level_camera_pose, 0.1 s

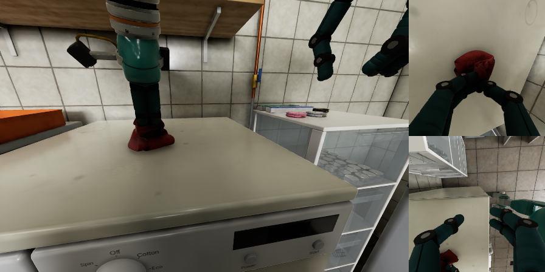R 191 -33 197, 0 100 0, 17 0 -99, 45, tips 0 -32 146, 12 31 147, -12 30 146. L -118 52 286, -18 88 45, -34 -48 81, 0, tips 0 10 146, 12 -5 147, -12 -6 146. Base. Head -10 18. Camera 121, 0 31 95, 100 0 0
R548492299500600500517500401045t500500500i500500500m500500500 L471513322482588545466452581000t500500500i500500500m500500500 B500500500 E500500

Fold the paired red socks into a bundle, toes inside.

Ri500499500 L472517319479587545462451578000t500471482i500523487m500519490
